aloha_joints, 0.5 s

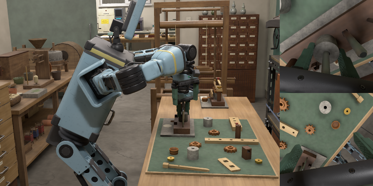R joints 145 67 -98 113 -73 101 -81, 430 -349 264, 0 1 -100, -79 -61 -1, 110. L joints 127 11 -107 97 98 -74 31, 458 -5 94, 0 0 -100, -79 -61 0, 49. Torso joints 402. Base. Camera 254 -1863 671, -1 97 -24, 100 1 -3
[2.218, 0.188, -1.864, 1.688, 1.712, -1.295, 0.547, 0.44, 2.529, 1.177, -1.718, 1.975, -1.277, 1.768, -1.409, 1.00, 0.402, 0.000, 0.000, 0.000]

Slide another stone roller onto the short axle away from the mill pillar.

[2.259, 0.200, -1.819, 1.693, 1.755, -1.346, 0.547, 0.56, 2.398, 1.227, -1.757, 1.985, -1.400, 1.653, -1.460, 0.82, 0.402, 0.000, 0.000, 0.000]
